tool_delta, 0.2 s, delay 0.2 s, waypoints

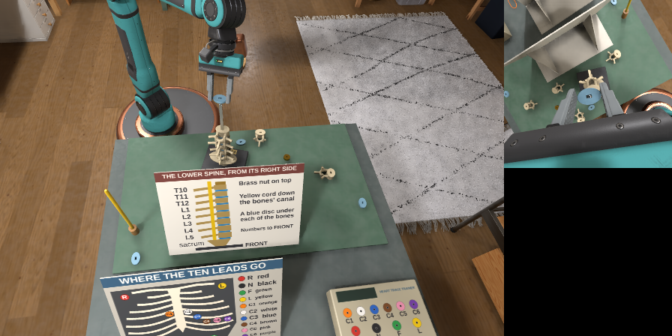R -68 620 627, -8 92 -39, -98 0 19, 40. Base. Camera 989, 3 84 53, 100 -4 0

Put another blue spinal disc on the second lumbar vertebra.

R495500513500504500496 B499500500
